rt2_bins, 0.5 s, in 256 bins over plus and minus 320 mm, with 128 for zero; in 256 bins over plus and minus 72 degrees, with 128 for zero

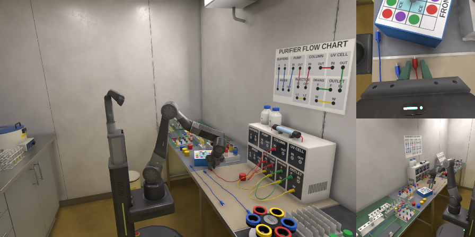R 443 -97 25, -1 50 -87, 100 1 -1, 26. Base. Camera -112 -1289 683, 26 94 -23, 96 -28 -4

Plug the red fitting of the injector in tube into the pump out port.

0 128 128 125 128 128 128 255 128 128 128
